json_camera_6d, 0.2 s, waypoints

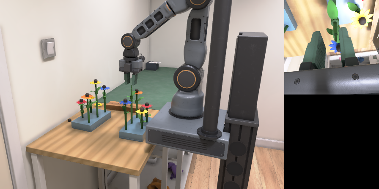R -52 -61 1131, -1 95 31, 94 11 -31, 24. Base. Camera 544, 1 -95 -31
{"arm": {"position": [-0.052, -0.061, 1.131], "rotation": [0.327, -0.293, 0.898, 0.945, 0.114, -0.307], "gripper": 0.024}, "base": [0.000, 0.000, 0.000]}

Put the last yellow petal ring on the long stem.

{"arm": {"position": [-0.065, -0.079, 1.163], "rotation": [0.328, -0.293, 0.898, 0.945, 0.106, -0.310], "gripper": 0.064}, "base": [0.000, 0.000, 0.000]}
